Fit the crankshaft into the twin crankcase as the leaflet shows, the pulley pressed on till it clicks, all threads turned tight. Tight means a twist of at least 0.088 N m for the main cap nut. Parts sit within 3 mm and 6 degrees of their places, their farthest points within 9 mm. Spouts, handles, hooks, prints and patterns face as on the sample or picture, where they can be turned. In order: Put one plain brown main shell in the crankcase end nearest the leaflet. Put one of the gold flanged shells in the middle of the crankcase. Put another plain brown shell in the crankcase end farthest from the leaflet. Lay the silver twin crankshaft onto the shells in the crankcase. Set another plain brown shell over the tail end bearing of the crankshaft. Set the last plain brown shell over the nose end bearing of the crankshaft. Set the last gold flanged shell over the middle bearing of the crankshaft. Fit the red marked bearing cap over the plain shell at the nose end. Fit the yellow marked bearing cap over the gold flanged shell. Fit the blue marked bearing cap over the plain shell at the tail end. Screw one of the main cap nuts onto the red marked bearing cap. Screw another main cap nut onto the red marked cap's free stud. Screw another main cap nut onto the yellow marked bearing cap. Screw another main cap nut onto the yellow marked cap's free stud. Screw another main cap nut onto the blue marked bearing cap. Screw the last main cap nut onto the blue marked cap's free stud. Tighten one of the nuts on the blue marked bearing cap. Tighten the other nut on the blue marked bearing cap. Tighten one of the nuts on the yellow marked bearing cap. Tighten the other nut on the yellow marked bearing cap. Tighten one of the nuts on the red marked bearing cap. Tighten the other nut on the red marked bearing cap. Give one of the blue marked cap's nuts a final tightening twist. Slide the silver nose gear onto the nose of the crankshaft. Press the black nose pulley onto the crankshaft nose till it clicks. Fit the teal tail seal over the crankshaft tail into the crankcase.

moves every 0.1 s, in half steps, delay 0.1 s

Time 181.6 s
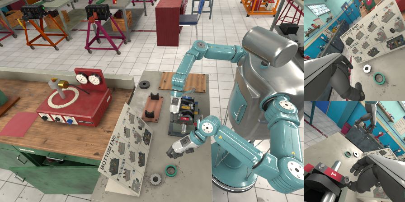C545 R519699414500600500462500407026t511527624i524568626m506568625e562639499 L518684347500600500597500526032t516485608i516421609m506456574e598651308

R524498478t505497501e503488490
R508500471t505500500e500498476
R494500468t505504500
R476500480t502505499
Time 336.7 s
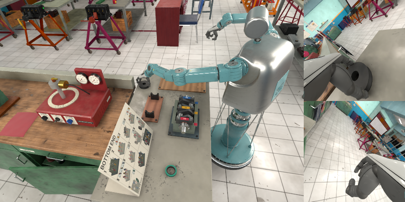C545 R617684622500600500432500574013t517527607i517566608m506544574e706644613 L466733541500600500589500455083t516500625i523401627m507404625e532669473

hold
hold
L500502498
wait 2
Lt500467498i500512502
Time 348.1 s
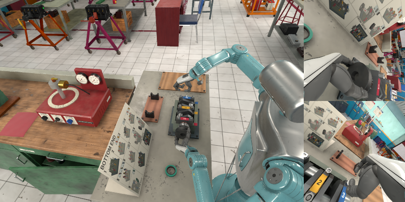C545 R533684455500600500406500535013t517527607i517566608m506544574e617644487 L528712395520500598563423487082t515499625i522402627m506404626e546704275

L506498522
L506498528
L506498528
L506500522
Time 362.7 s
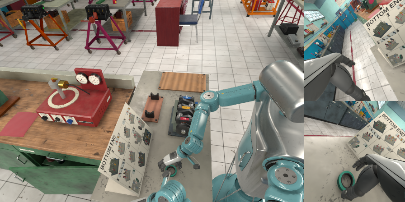C545 R507728352500600500400500495075t515502625i524591626m506592625e566674419 L476684291500600500599500510096t515512623i523399626m506394625e549658243

R500526500t500501500i500498500m500497500e508524497
R500516500t500503500i500496500m500495500
R500506500i500496500m500495500
R500502500t500503500i500496500m500495500
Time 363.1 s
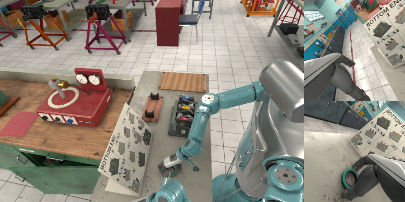C545 R507734352500600500400500495072t515503625i524590626m506589625e567678418 L476684291500600500599500510096t515512623i523399626m506394625e549658243

Rt500503500i500496500m500495500
Rt500503500i500496500m500495500
Rt500503500i500496500m500495500
Rt500503500i500495500m500495500
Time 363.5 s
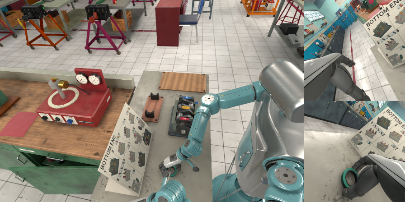C545 R507734352500600500400500495063t515506625i524585626m506583625e567678418 L476684291500600500599500510096t515512623i523399626m506394625e549658243

Rt500503500i500495500m500495500
Rt500499500i500495500m500501500
Ri500495500m500501500
Rt500504500i500499500m500498500
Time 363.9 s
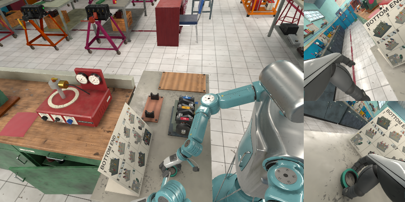C545 R507734352500600500400500495058t515507625i524580626m506580626e567678418 L476684291500600500599500510096t515512623i523399626m506394625e549658243

Rt500512500i500497500m500494499
Rt501518499i499495499m500491498
Ri499493499
Rt501517498i499492499m500491498
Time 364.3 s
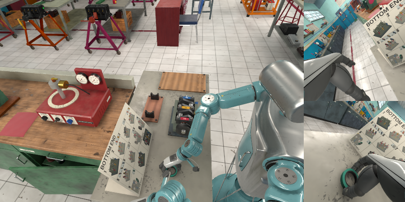C545 R507734352500600500400500495056t515508625i524579626m506579625e567678418 L476684291500600500599500510096t515512623i523399626m506394625e549658243

Ri499491499
hold
hold
hold
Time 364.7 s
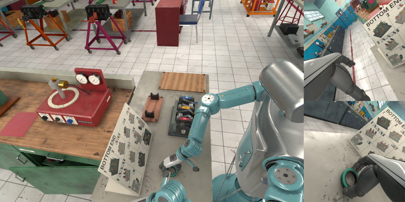C545 R507734352500600500400500495055t515509624i524579625m506579625e567678418 L476684291500600500599500510096t515512623i523399626m506394625e549658243

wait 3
R500486500
R502472502498500500500
R503450508
R505432516494502500500
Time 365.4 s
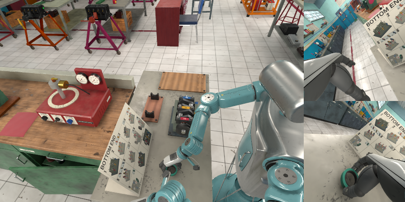C545 R508730353500600499400500495055t515509624i524579625m506579625e566677419 L476684291500600500599500510096t515512623i523399626m506394625e549658243

R508410531488508501500e496462550
R514398551484514501500e500442576
R519398569478516502500e509444592
R524404578474518502500e521464599
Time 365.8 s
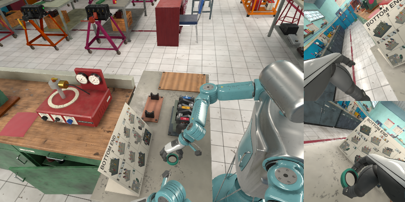C545 R510710361498599490400498502055t515509624i524579625m506579625e566669430 L476684291500600500599500510096t515512623i523399626m506394625e549658243

R526412586470520500500e535484602
R529418592468522500500e545500597
R529424600466524498500
R530432604466524496500
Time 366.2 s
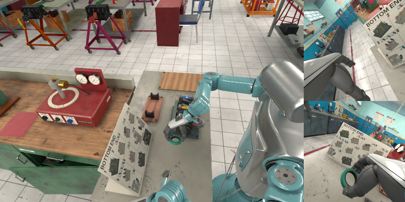C545 R515692378493595469401499517055t515509624i524579625m506579625e573664451 L476684291500600500599500510096t515512623i523399626m506394625e549658243

R532438608464524495500
R534442610461524493500
R534448612459522493500
R532454614459522491500
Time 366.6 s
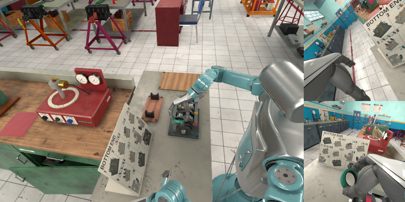C545 R522678400489583446406509533055t515509624i524579625m506579625e588666471 L476684291500600500599500510096t515512623i523399626m506394625e549658243

R532460616457522489500e603502563
R535466618457520487500e606498554
R537474620457520485500
R537482620455518483500
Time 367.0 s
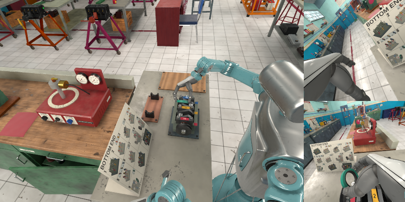C545 R529669425485563424414528542055t515509624i524579625m506579625e610667484 L476684291500600500599500510096t515512623i523399626m506394625e549658243

R535492620455516483500
R535502620455514483500
R537518620453512481500
R534532616455510481500
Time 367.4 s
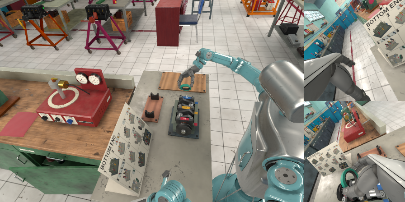C545 R537667450481537409423552537055t515509624i524579625m506579625e630668490 L476684291500600500599500510096t515512623i523399626m506394625e549658243

R532552608459506481500
R529572596461504483500 L500500500
R524592578467502484500
R518606561475502488500
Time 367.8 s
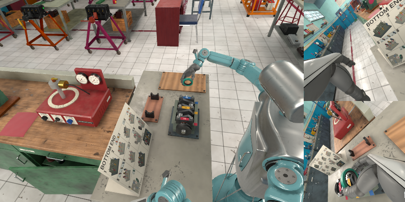C545 R544678472479510403433571522055t515509624i524579625m506579625e638671489 L476684291500600500599500510096t515512623i523399626m506394625e549658243

R513614539485500493500
R508614524492500495500e483536487
R503600508496500496500e483532487
R500580496498500498500e489528489
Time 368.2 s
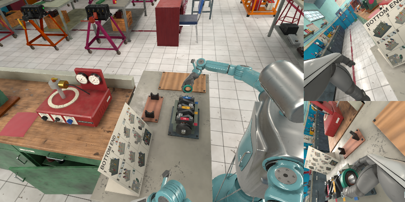C545 R546702480479500402437576513055t515509624i524579625m506579625e635679487 L476684291500600500599500510096t515512623i523399626m506394625e549658243

R497556484
R497536480
R497518486
hold
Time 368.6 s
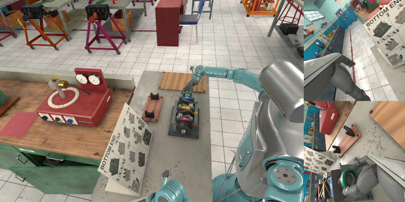C545 R546713477480500402437577513055t515509624i524579625m506579625e634684485 L476684291500600500599500510096t515512623i523399626m506394625e549658243

hold
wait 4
R500498502
hold
hold
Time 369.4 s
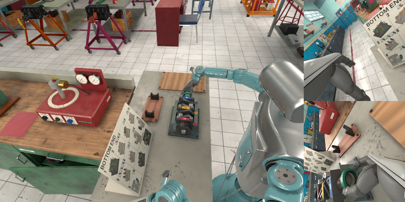C545 R545713477480500402437577513055t515509624i524579625m506579625e634684485 L476684291500600500599500510096t515512623i523399626m506394625e549658243

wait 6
R498502496
R495502490
R495502488
R495502488
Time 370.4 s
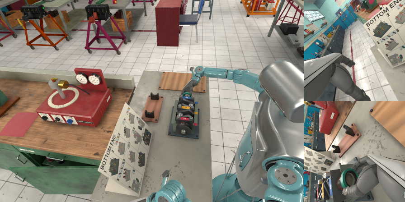C545 R545713476479500402437577513055t515509624i524579625m506579625e634684485 L476684291500600500599500510096t515512623i523399626m506394625e549658243

R497500488
R497500488
hold
hold
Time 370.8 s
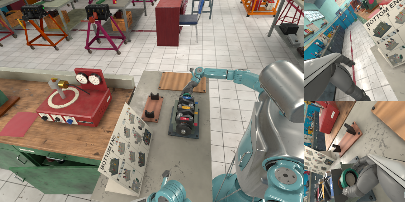C545 R544713474480500402437577513055t515509624i524579625m506579625e634685485 L476684291500600500599500510096t515512623i523399626m506394625e549658243

hold
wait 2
R499500490t501520498i499490499m500489498
R497500480t502532495i499484497m500484496
R496500476t502537492i498481496m500482495
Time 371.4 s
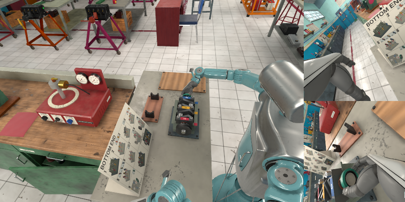C545 R544713473479500402437577513055t515509624i524579625m506579625e635685485 L476684291500600500599500510096t515512623i523399626m506394625e549658243

R494498478t503539491i498480496m500480494
R496498478
R496500474
R496500472
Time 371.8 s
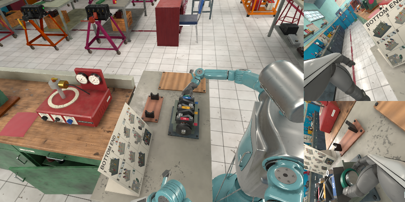C545 R543713469479500402437577514054t515509624i524578625m507578625e636685485 L476684291500600500599500510096t515512623i523399626m506394625e549658243

R496498470
R496498470
R496498472
hold
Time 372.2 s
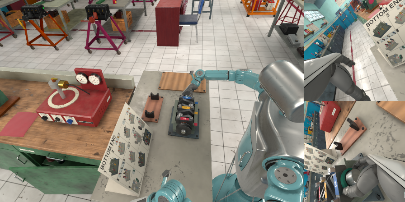C545 R543713466479500402437577514054t515509624i524578625m507578625e637685485 L476684291500600500599500510096t515512623i523399626m506394625e549658243

R498498474
hold
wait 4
R497498480
R497498488
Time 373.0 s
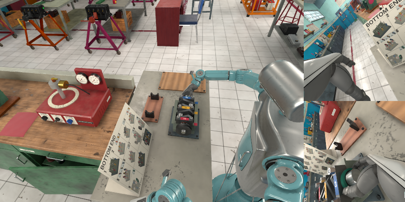C545 R543713466478500402437577514054t515509624i524578625m507578625e638685485 L476684292500600500599500510096t515512623i523399626m506394625e549658243

R498498494
R500498500t502530495i498485497m499485496
Rt500510499i499495499m500495499
Rt500499500i500501500m500501500
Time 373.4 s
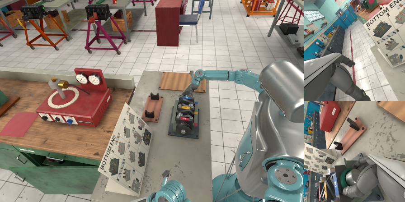C545 R543713466479500402437577513054t515509624i524578625m507578625e637685484 L476684291500600500599500510096t515512623i523399626m506394625e549658243

Rt500499500i500501500
Rt500498500i500501500m500501500
R500500500t500498500i500502500m500502500
Rt500496500i500505500m500505500
Rt500494500i500511500m500511500
Rt500496500i500509500m500509500
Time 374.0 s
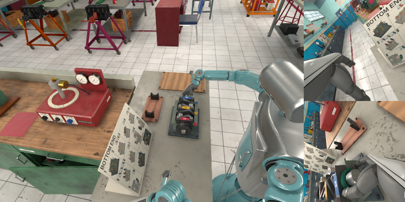C545 R543713466480500402437577513062t515505624i524582625m506582625e636685484 L476684291500600500599500510096t515512623i523399626m506394625e549658243

Rt500499500i500505500
Rm500501500
hold
R500500502
R503500514
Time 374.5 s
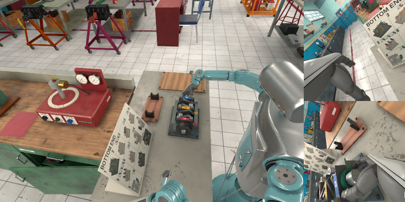C545 R543713466480500402437577513073t515502624i524591625m506591625e637685484 L476684291500600500599500510096t515512623i523399626m506394625e549658243

R504500528
R507500536
R509500539
R509500537
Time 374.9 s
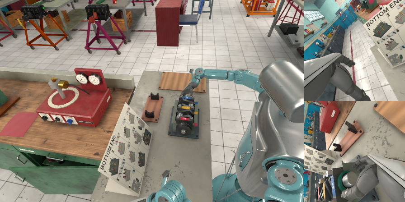C545 R544713472479500402437577513073t515502624i524591625m506591625e635685484 L476684291500600500599500510096t515512623i523399626m506394625e549658243

R506500530
R503500518
hold
hold
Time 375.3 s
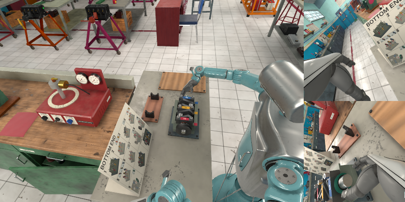C545 R545713477479500402437577513073t515502624i524591625m506591625e633685484 L476684291500600500599500510096t515512623i523399626m506394625e549658243

hold
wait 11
R503480510
R504460522
R506440534
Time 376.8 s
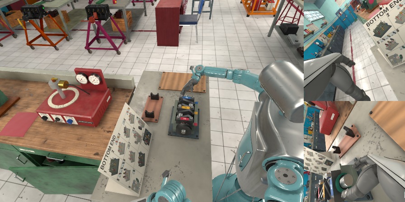C545 R545710479479500402437577513073t515503624i524591625m506591625e633684485 L476684291500600500599500510096t515512623i523399626m506394625e549658243

R509434539
R508440533
R506456524
R503476514
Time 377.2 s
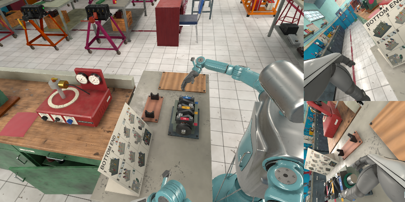C545 R547698486479500402437577513073t515503624i524591625m506591625e632679487 L476684291500600500599500510096t515512623i523399626m506394625e549658243

R500490506
hold
hold
hold
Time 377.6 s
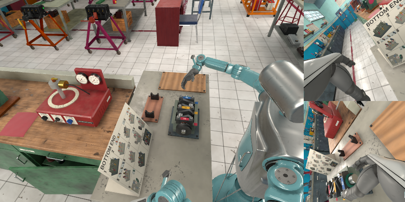C545 R547695487479500402437577513073t515503624i524591625m506591625e631678487 L476684291500600500599500510096t515512623i523399626m506394625e549658243

hold
hold
hold
hold
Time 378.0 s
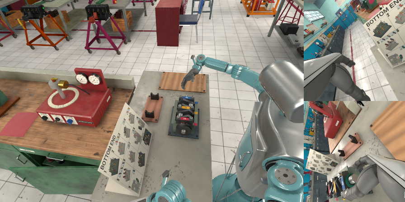C545 R547695487480500402437577513073t515503624i524591625m506591625e631678487 L476684291500600500599500510096t515512623i523399626m506394625e549658243

hold
hold
